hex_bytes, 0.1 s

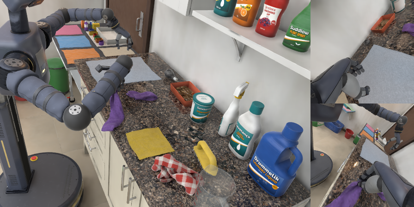R -123 666 1056, 0 100 0, -35 0 94, 0, tips 14 43 124, 22 52 126, 1 49 126, -13 47 122, -28 49 110. L -126 643 1541, 0 100 0, -100 0 -6, 45, tips 15 -17 124, 21 -76 125, 4 -77 125, -13 -77 122, -28 -78 109. Base. Camera 1509, 7 56 82, 99 -12 0

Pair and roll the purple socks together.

7EA860861800800800FFF800800800800800800800800800800800800800800800800800800800800800897800800800800800800800800800800800800800800800800800800
